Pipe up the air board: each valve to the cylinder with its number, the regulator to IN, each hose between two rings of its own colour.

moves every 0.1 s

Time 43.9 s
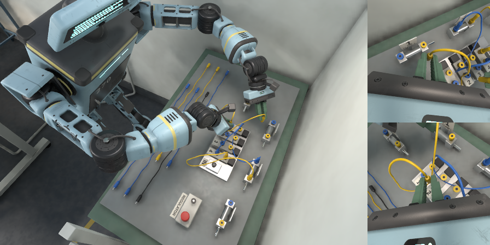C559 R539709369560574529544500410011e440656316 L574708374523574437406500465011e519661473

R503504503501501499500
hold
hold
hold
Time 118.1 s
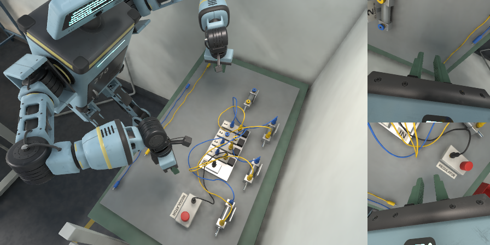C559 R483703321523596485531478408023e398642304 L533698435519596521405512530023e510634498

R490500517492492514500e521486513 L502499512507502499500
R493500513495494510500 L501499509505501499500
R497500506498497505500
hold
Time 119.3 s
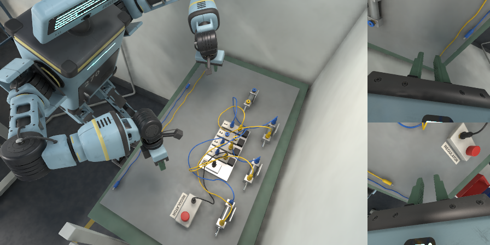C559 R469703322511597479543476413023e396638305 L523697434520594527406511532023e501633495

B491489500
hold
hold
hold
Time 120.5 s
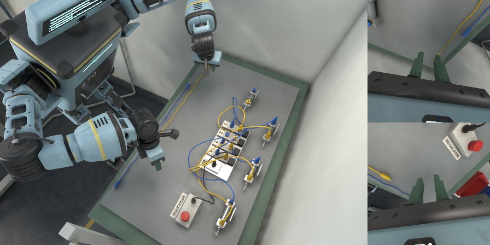C559 R467704323506597476547476415023e394638304 L522698437521593531406511533023e497633494

R489499521492491516500 L509504531510503498500
R487499524490490518500 L510504535512504498500
R487500524489489519500 L510505535513504497500
R486500524490488520500 L509505534513504497500
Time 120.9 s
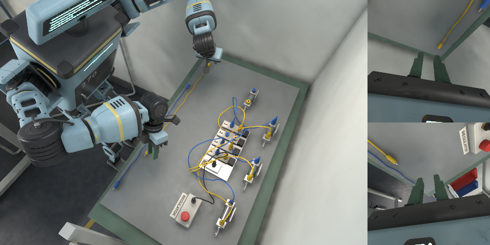C559 R461703333486591461565479427023e405634313 L527700451527585545409508540023e497634499

R488501522490489520500 L507506531513504497500e498498507
R489503521490489520500e529493532 L506507530513504497500
R489505520490489519500e528489537 L505509529513504497500
R490508520490490518500 L503513529512504498500
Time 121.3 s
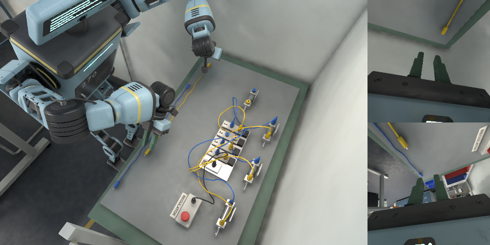C559 R457704341471580447580490440023e417631326 L529703463533575557411504546023e496634502

R489521523492492514500 L496524529509503498500
R490533524495494510500 L491533527507502498500
R492533519496496507500 L488533520505502499500
R496526511498497505500 L489525511503501500500
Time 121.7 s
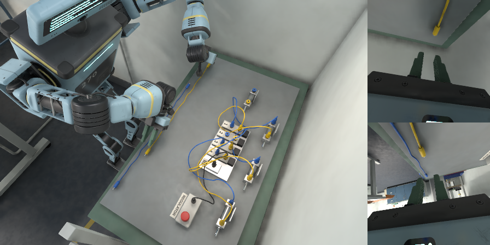C559 R453717351463567436586499450023e427639337 L525716474537567564413500550023e497640505

R498515505 L493513504
R499505501 L498504500
hold
R500500500500500500500 L500500500
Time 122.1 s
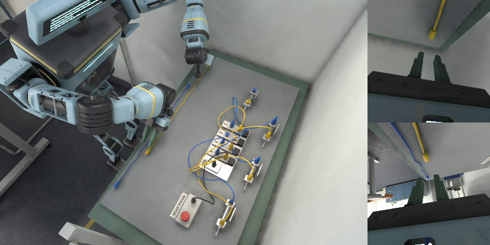C559 R452720352463567436587500450023e429642338 L524718475537567565413500550023e498642505

R500501500 L500501500
R500508498 L501508501
R499515496 L501515502
R498521495 L502521503500501500500
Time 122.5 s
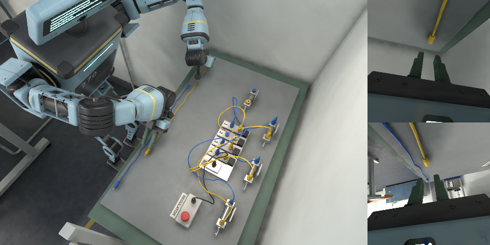C559 R452724351463567436587500450023e429644338 L525723475537567564413500550023e498644505

R498523495500501500500 L502523503
R498522496 L502522503
R499518497e501508500 L502518503e502517502
R499513498 L501513502
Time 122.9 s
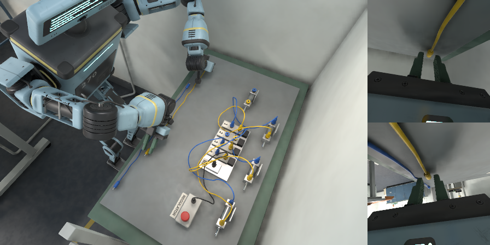C559 R451733349462567436586500449023e430650338 L525732477537567564414500550023e499650504

R500509499 L500509502
L500504500
hold
R499501500
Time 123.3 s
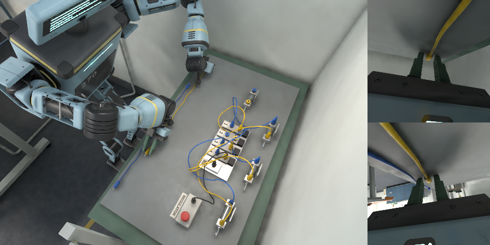C559 R451734349462567436586500450023e431651338 L525733477537567564414500550023e500652504

R500501500500500500477 L501502501500500500477
R500501500
L500502500
hold
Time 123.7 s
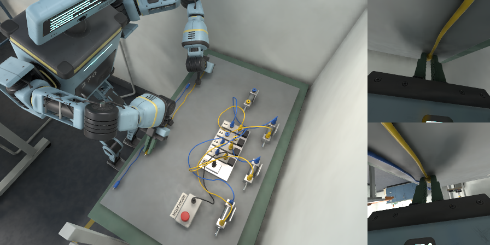C559 R451734349462567436586500450011e431651338 L526733477538567564413501550011e500652504

hold
hold
R504489501501502496500 L501490495497499501500
R508475502503504493500 L504476489495498502500
R512459503506506490500 L508460483493498501500
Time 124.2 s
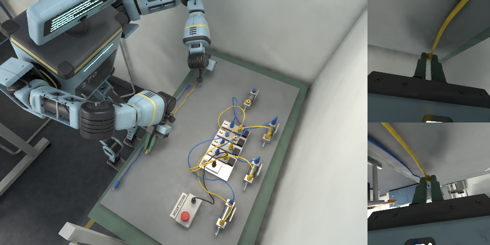C559 R453729349464570438585497447011e429647336 L527728475536569562413501549011e499649505

R515451504507507488500 L510452478491497501500
R524447506508508485500 L514448472489496502500
R531451508508509484500 L517452468488496503500
R535462508509511483500e491479499 L518463468485495503500
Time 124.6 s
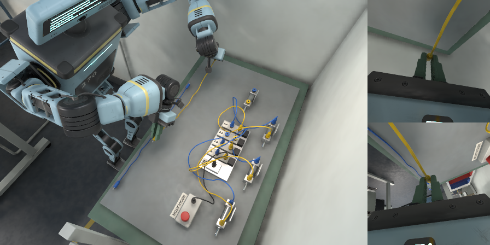C559 R465705352476585453574485435011e423634332 L533705461530581550410507543011e497641506

R535475508510511482500 L516476470481493503500
R533484508511511480500 L514485473478492503500
R531490507510512479500 L513491476477492503500e499500505
R533493507511512479500 L514494475477492504500
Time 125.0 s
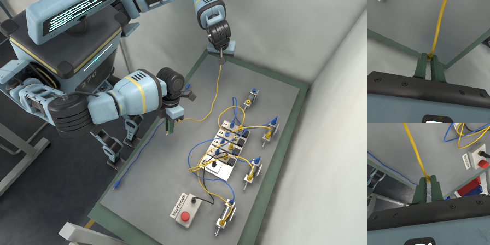C559 R477699355492594467558478422011e420630330 L538699451522593528406513530011e497639506

R536496508511511479500 L515496473476492504500
R538498508511511480500 L516499473476492504500
R539499508511512480500 L517500473477492503500
R539500508511512479500 L516500474477492503500
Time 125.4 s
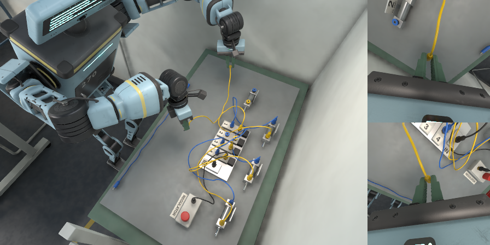C559 R496698359520597484532478408011e419633328 L546698438514599493402515512011e497643507

R537501507510512479500 L515501475477492504500
R535502507511512479500 L514501477476492504500
R534503507511511479500 L514502479476492504500
R536505507510510480500 L515504479477492503500
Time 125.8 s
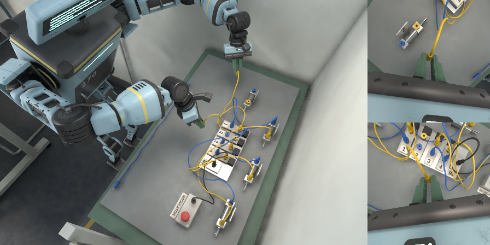C559 R509698362544589492512485402011e420638326 L552698429511593464401510497011e498649509

R539508507509510482500 L517507479479493503500
R544517507507509485500 L519515481481493503500
R546524507506507487500e521525523 L518521484484494503500e503519495
R538526507505505490500 L514522490487495502500
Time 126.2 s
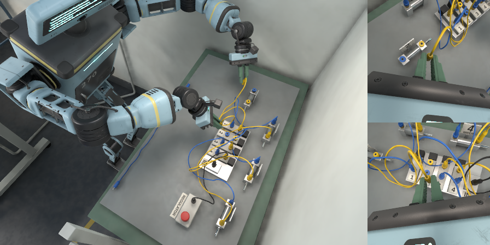C559 R530706365564577495495497400011e427647332 L560706421512578439401502484011e499658508

R525520505503504492500 L509517496490496501500
R511511502 L504509499494498500500
R503504500 L500503500
R500501500500500500500
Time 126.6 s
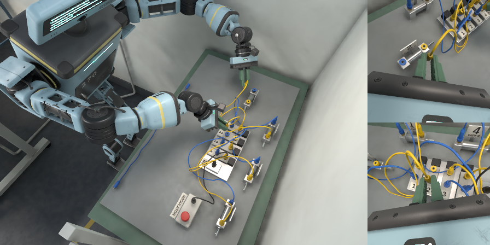C559 R534710366568574494492499400011e430652336 L562709420513573433402501482011e499662509

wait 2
R500500500500500500500
hold
R501500499 L500500499
R507502497 L503502493
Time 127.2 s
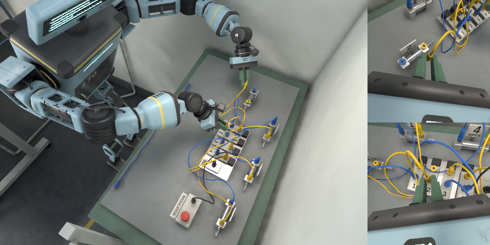C559 R535710366568573495492500400011e430652336 L562709420513573433402501482011e499662509

R514505494 L507505486
R520510491 L510510480500500501500
R522513490 L512513479
R518514493 L509514482
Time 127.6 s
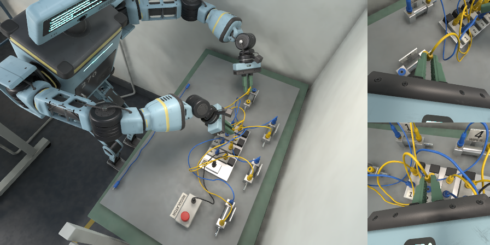C559 R541714363567574495492500400011e433658342 L565712414512573433402500482011e501665499

R512513495 L506514489
R506510498 L503511495
R502508499 L501508499
R500507500 L500507500
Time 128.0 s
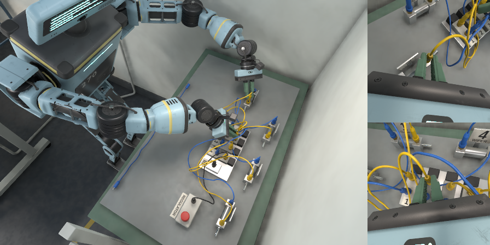C559 R546719361568573495492500400011e435663347 L567718409512573433402500482011e501668494

R499508500500500501500 L500508500
R499507500 L500508501501500500500
R498509500 L500509502
R500511500 L501511501
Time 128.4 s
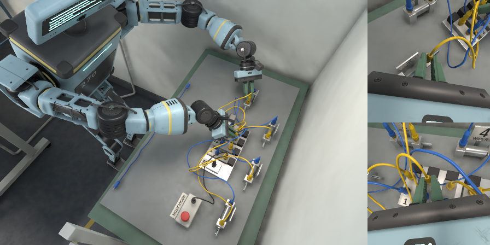C559 R545720361568573494492499400011e435664347 L567719409513573433402500482011e501669494

R501513501501501503500 L502513500
R501514499 L501514500503500501500
R500514498 L499513501
L500513501
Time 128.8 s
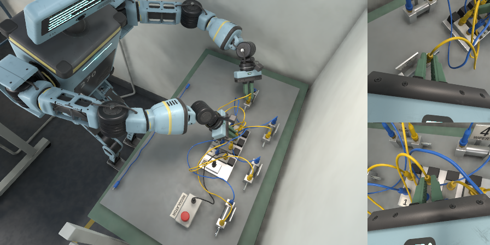C559 R546721361568573495492500400011e435665348 L567719409514573433402501481011e501669494

R499513499 L500513502
L501514502
hold
hold
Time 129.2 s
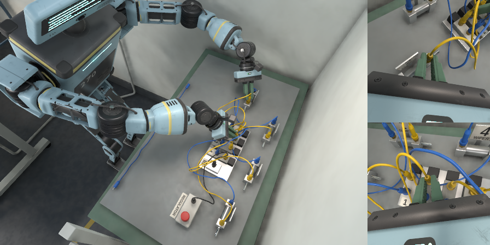C559 R546721361569573495492500400011e435665348 L567720409513573432402501482011e501670494

R500512499 L501520502504500502500
R501510499500500503500 L500526502505500502500
R502508499 L500528502
R502507499 L500526503
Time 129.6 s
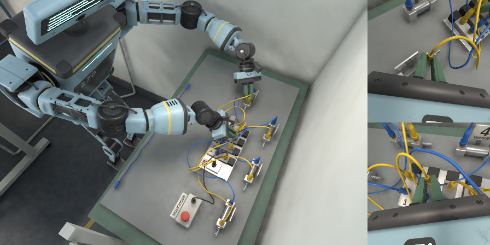C559 R546721361568573495492500400011e435665348 L567721409513573433402501481011e501670493

L500525503
R502509499 L500524503
R500519499500500503500 L501517501504501502500
R498529500500500504500 L502509499502501502500
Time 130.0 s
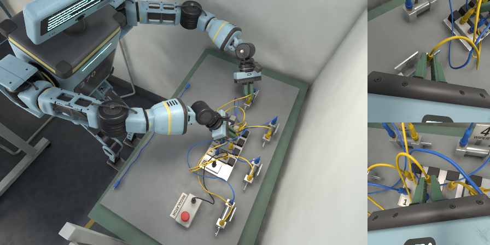C559 R546721361568573495492500400011e435666349 L567721409513573433402501482011e501670493

R497533500500500505500 L503506499
R497533500 L503505498
R496527500 L503505499501500501500
R497524500 L503504499
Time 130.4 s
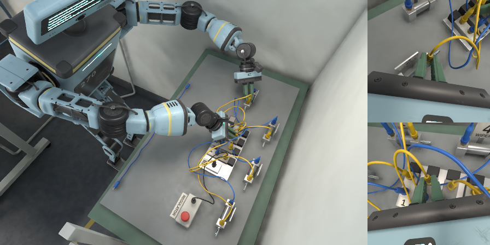C559 R546723361569572495492500400012e435667349 L567721409512573433402500482011e501670492

R498511500500500504500 L502501499
R499497500500500502500 L500498500
R500494500 L500497500500500500500
hold
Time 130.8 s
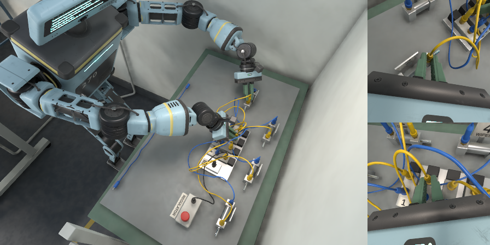C559 R546723361567574495492500400012e435666347 L567721409512574433402500482011e501670494

hold
hold
R499494500500500498512 L500497500499500500512
hold
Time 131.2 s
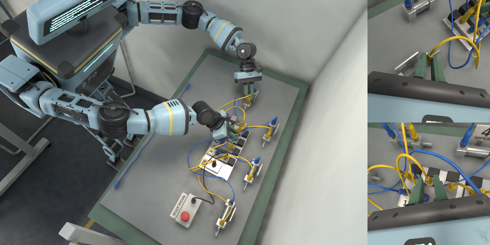C559 R546721361568573495492500400021e435665348 L567721409512574433402500482011e501670494

hold
hold
R499502500 L499501502
R491491500 L497490507
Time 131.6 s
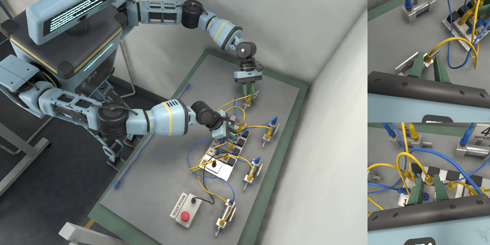C559 R545721361568573495492500400024e435665347 L567719409512573433402500482023e501669494

R481478498499500501500 L493478513501500500500
R469468493497498505500e484464468 L484470514505501499500e498475522
R458466488495495509500 L475468513509503498500e496469524
R450472483495494511500 L467475511511504498500
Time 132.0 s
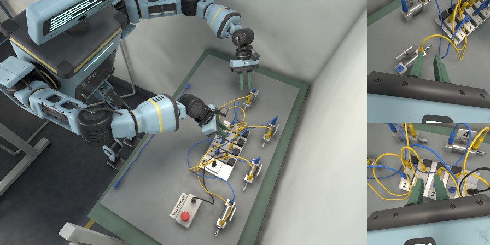C559 R530707357562578494497494400024e428651334 L559706415512578439401504485023e500660503

R446482480495493512500 L463486511512504499500
R452491482493491516500 L468493510516506498500
R459497485490489520500 L475498510520508497500
R460501487489487522500 L477501509522508497500
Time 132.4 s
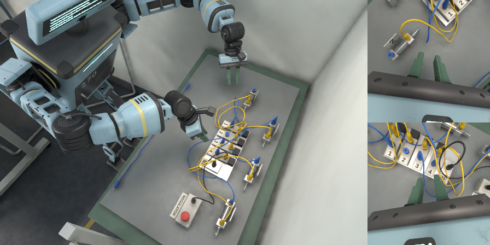C559 R511703350543590491513484402024e419642323 L546704420511591460401510495023e499651507

R457502484489487522500 L476501511523508497500
R452501482489488522500e488484494 L474500511524508497500
R448501481489488522500 L473500511524508496500
R447501480489488522500 L472500512523508496500e499480483
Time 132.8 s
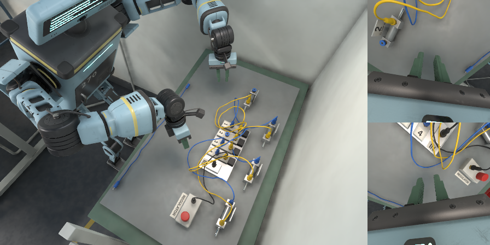C559 R493703343520596482534476409024e414636320 L536704424513598488401514509023e499644501

R447501479489487522500 L471500512523508497500
R448500479489487522500 L472500512523508497500
R449500479489488522500 L473502512524508496500
R453501481489488522500 L476502511523508496500
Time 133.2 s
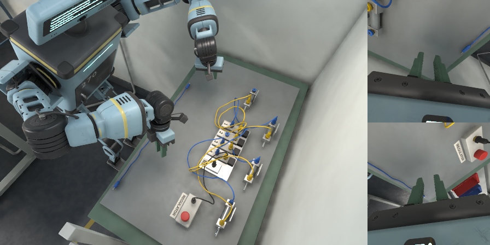C559 R468703333491594466560478423024e408632316 L523704430521595524405514528023e499637492

R457502482489488522500 L477502510523508497500
R461503484489488522500 L479502510523508497500
R463504484489488521500 L479503510522508496500
R456510482491490518500e493497495 L472508510518506497500e497497473
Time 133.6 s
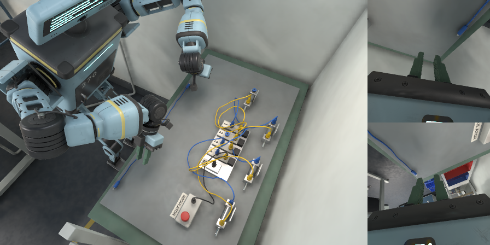C559 R450705326472581448578488439024e407630316 L513705434530581550410508542023e498634480

R447518478493493514500e483500487 L465515510514504498500e498499476
R447525478493494512500 L464522510512504498500e499507476
R454529481494494511500 L469526509511504499500
R466526486495494509500 L478524507510503499500
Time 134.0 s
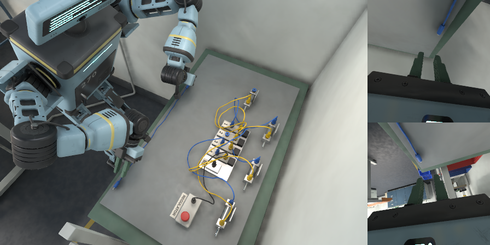C559 R429716317464570438585497448024e401633310 L499715438536570561413502549023e497637470

R476520490496496507500 L485518505507502499500
R487511495498498504500 L492510503
L497504501501500500500
hold
